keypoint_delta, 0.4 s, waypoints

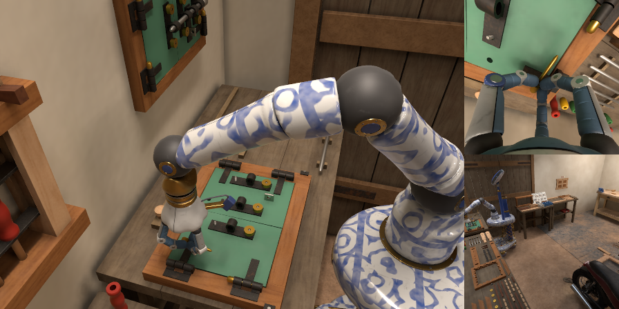R -100 686 525, 2 100 0, -36 1 -93, 5, tips 0 -14 132, 3 3 131, -11 7 130. Base. Camera 1557, -1 64 77, 100 1 0

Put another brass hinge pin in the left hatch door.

R411505497502499494508499502t500502498i499498499m502498499 B500500500
